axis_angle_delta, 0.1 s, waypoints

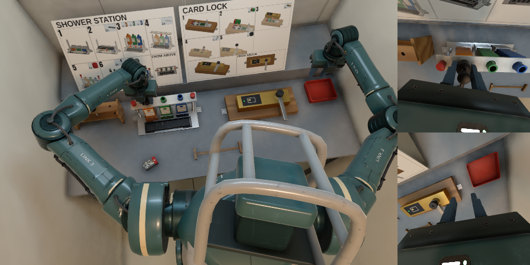R 580 -357 190, 1 0 -100, 0 -100 0, 34. L 487 302 149, 0 -1 -100, -4 -100 1, 31. Base. Camera 8 100 1089, 35 0 -94, 0 -100 0

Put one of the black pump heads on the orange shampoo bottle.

right position: 0.0 0.1 0.0
left position: 0.0 0.0 -0.2; rotation: 0.00 -0.02 -1.00 51.3; gripper: 1.5
base: 0.0 0.0 0.0
